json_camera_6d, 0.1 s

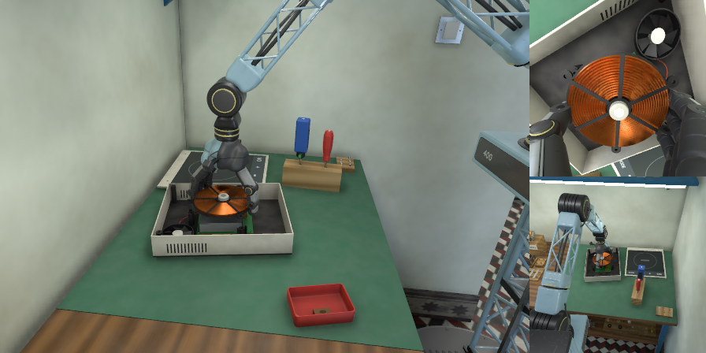R -104 61 975, -6 89 45, -90 -24 35, 142, tips 0 -81 177, 30 80 178, 0 85 177, -30 72 180. Base. Camera 557, 4 -90 -43
{"arm": {"position": [-0.104, 0.061, 0.975], "rotation": [-0.424, 0.386, -0.819, -0.903, -0.243, 0.354], "gripper": 0.142, "thumb": [0.000, -0.081, 0.177], "index": [0.030, 0.080, 0.178], "middle": [0.000, 0.085, 0.177], "ring": [-0.030, 0.072, 0.180]}, "base": [0.000, 0.000, 0.000]}

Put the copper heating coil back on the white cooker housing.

{"arm": {"position": [-0.104, 0.069, 0.979], "rotation": [-0.426, 0.384, -0.819, -0.902, -0.250, 0.352], "gripper": 0.128, "thumb": [0.000, -0.049, 0.181], "index": [0.030, 0.060, 0.182], "middle": [0.000, 0.064, 0.181], "ring": [-0.030, 0.063, 0.181]}, "base": [0.000, 0.000, 0.000]}
